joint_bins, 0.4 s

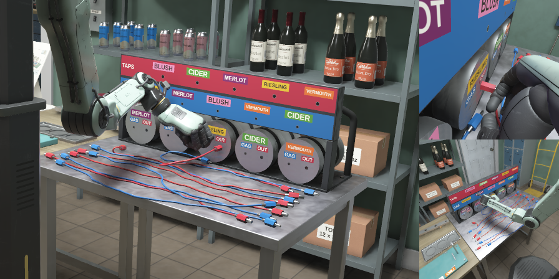R joints -17 15 85 -49 -88 112, 662 -7 53, 45 -10 -89, -1 -99 11, 0, tips 23 44 129, 25 68 131, 8 52 90, -13 49 80. Torso joints 705. Base. Camera -859 -987 558, 82 51 -25, 54 -84 7

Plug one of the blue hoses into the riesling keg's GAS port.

129 134 120 128 130 129 1 128 128 128 128 128 128 128 128 128 128 128 128 128 128 128 128
